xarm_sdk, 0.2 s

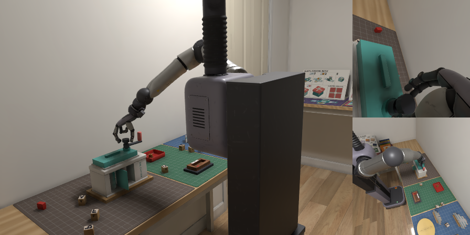R 533 -8 193, -1 -1 -100, 77 64 -1, 38, tips 12 14 105, 20 64 105, 5 64 105, -8 34 55. Base. Camera -437 639 552, 69 -68 -23, -71 -70 -5
arm.set_servo_cartesian([532.8, -8.0, 193.0, -179.4, -0.1, 129.5])
arm.set_gripper_position(397)
arm.move_thumb(12.4, 14.1, 104.6)
arm.move_index(20.5, 64.4, 105.2)
arm.move_middle(5.0, 64.4, 105.2)
arm.move_ring(-8.2, 33.8, 55.5)
base.move(0.0, 0.0, 0.0)

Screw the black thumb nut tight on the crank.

arm.set_servo_cartesian([533.7, -11.4, 193.0, -179.7, 0.0, 134.0])
arm.set_gripper_position(399)
arm.move_thumb(12.7, 13.7, 104.6)
arm.move_index(20.4, 64.5, 105.2)
arm.move_middle(5.0, 64.4, 105.1)
arm.move_ring(-8.2, 33.8, 54.8)
base.move(-0.1, -0.2, 0.0)
